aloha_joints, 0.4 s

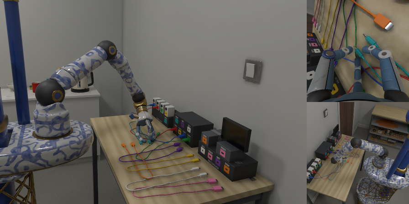R joints -29 55 -7 94 140 -60 145, 508 21 20, -2 -71 -71, 2 71 -71, 29, tips 0 -23 147, 19 10 147, -20 10 147. Torso joints 513. Base. Camera 59 -1051 547, 38 88 -27, 92 -39 4
[-0.504, 0.960, -0.125, 1.647, 2.439, -1.045, 2.534, 0.20, 0.000, -0.023, 0.147, 0.019, 0.010, 0.147, -0.020, 0.010, 0.147, 0.513, 0.000, 0.000, 0.000]

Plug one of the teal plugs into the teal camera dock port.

[-0.511, 0.960, -0.131, 1.670, 2.407, -1.009, 2.533, 0.09, 0.000, -0.014, 0.147, 0.012, 0.007, 0.146, -0.012, 0.007, 0.147, 0.513, 0.000, 0.000, -0.001]
